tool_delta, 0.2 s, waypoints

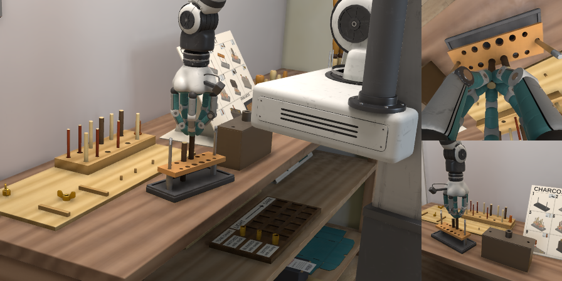R -17 445 1555, 0 100 1, -93 0 37, 8, tips 0 -12 147, 11 -4 147, 7 9 147, -7 9 147, -12 -3 147. Base. Camera 580, 2 29 96, 100 -6 0

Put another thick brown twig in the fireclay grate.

R500500522500500500492t500511494i485505490m490486490r509486490l517506489 B500500500
